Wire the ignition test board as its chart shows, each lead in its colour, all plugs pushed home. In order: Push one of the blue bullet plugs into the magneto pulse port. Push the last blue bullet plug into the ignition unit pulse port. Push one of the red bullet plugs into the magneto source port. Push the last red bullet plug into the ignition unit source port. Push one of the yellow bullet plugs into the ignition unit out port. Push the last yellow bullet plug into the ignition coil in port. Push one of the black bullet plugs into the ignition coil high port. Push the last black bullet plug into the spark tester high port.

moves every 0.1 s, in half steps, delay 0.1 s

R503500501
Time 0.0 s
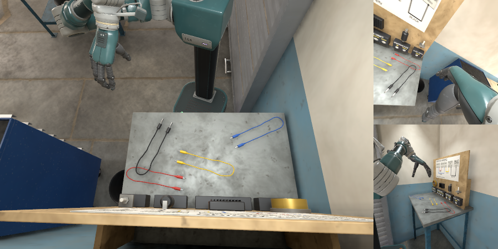C568 R439634353500600501461501408096t515488623i521606624m504606625r487607622l472604602e389631410

Rm500498500
Ri498500500m500481499r500489501l500498501
R504498502i496500500m500456485r500458494l502476507
Ri495500500m502445462r502436467l506446496
Rm502458456r503448447l507438468
Ri498500500m502482468r502476456l504462454
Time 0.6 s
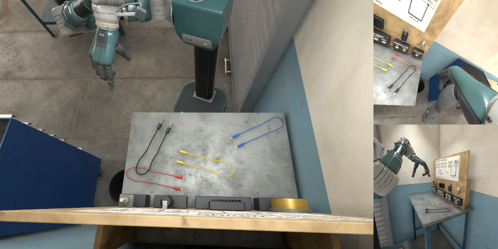C568 R439634353500600501461501408073t515488623i516605624m505548591r489543592l477551598e388631410

Rl502488463
Rm500499494l500500484
Rm500500496r500501495l501500494
R503496501r500500498l501500498
R503490501m500500498r500500498e499492503
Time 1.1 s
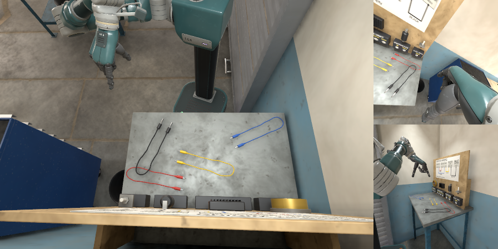C568 R439634353500600501461501408072t515488623i516605624m506544575r490540568l479539560e389630410

R504480500r500500498e499482503
R505470501r500500498e499472503
R504460502e498466501
R503452501e498460501
R503450501e500456500
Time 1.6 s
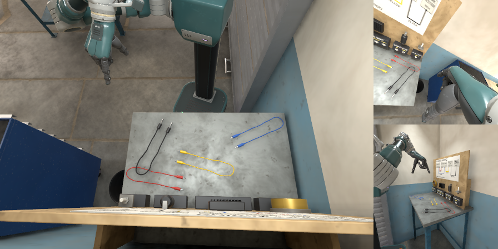C568 R439625353500600501461501408072t515488623i516605624m506544574r490540566l479539560e389622410

R504452502e499456503
R504456502e498460504
R503460501e498462504
R503458501e498462504
R503460501e498464504
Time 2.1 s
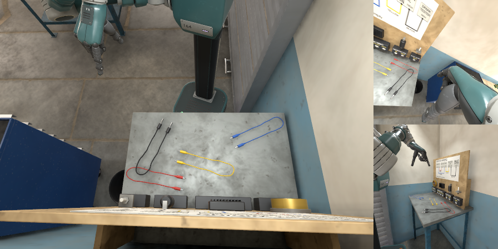C568 R439613353500600501461501408072t515488623i516605624m506544574r490540566l479539560e389610409

R504462502e498464504
R504460502e498462504
R504456502e499460503
R503460501e499464503
R504464500e498468501
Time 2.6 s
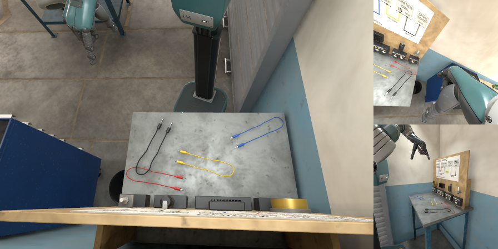C568 R439602353500600501461501408072t515488623i516605624m506544574r490540566l479539560e389599409

R503462501e498464501
R504458502e498460504
R504454502e498456504
R504454502e498456504
R505454501e498458504
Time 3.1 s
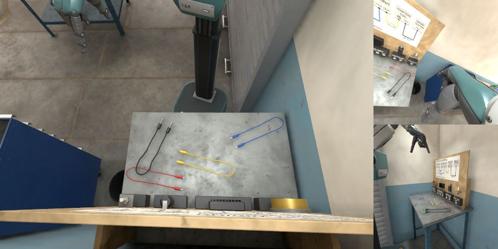C568 R439591353500600501461501408072t515488623i516605624m506544574r490540566l479539560e389588409

R504458500e499460503
R503458501e499464503
R504466502e498470504
R504466502e498470504
R504466502e498468504
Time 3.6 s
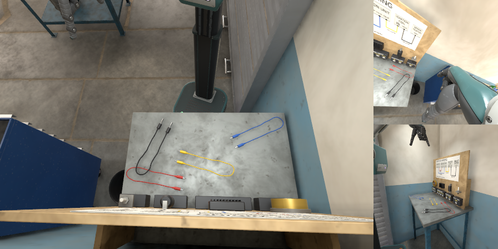C568 R439580353500600501461501408072t515488623i516605624m506544574r490540566l479539560e389577409

R504466502e498468504
R504472500e496472505
R504482500e496480505
hold
hold
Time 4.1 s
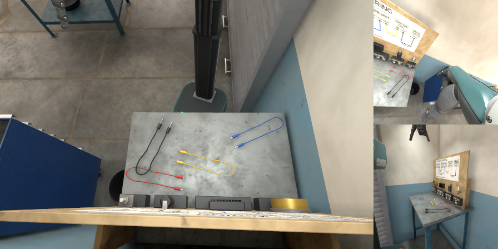C568 R439575353500600501461501408072t515488623i516605624m506544574r490540566l479539560e388571410

hold
hold
hold
R502502503500498500500t500505501i500495501
R499508503500494500500t500511501i500489501e489502525
R496514505499490498500t500512501i500489501e486510531
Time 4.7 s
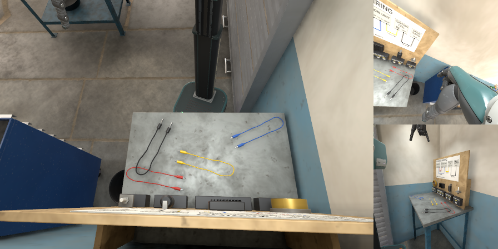C568 R438576353500600501463501407063t515493624i516600625m506544574r490540566l479539560e388571412

R492518507499486498500t500511500i499488496
R490524506501484497500t500510494i499487487
R489530504501480497500t500512487i501486483
R488536507500476496500t500511483i501489487
R487540510500474496500t501509487i502490494
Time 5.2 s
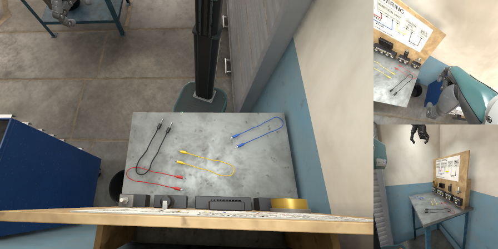C568 R435583354503600502479502402033t516512613i516578609m506544574r490540566l479539560e384579421

R485542511500474496500t501511494i501490499
R487544510501474495500t501511498i501495500
R487544510501474495500t501511499i500495500
R490546510500472496500t500500499i500498499l500500499
R491546512500472496500t500502498i501492497m500500498r500501498l500500498
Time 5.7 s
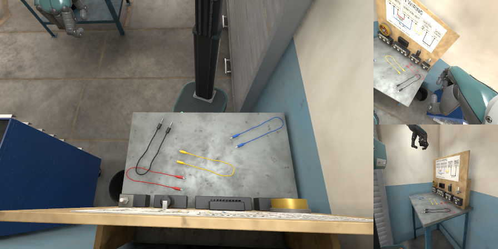C568 R431596357507600504505503400014t517526606i517568608m506544574r490540566l479539560e381588435

R491544512501474495500t500497500i500498500m500500501r500501500l500501500
R493546511500474493500t500502501i500499501m500500501
R493546511500474493500t500501501i500500501r500500501l500500501
R494546513501474495500t500507498i501493497m500500498r500500498l500500499
R495546515501474495500t501502500i499500500m501500500r500499500l500499500
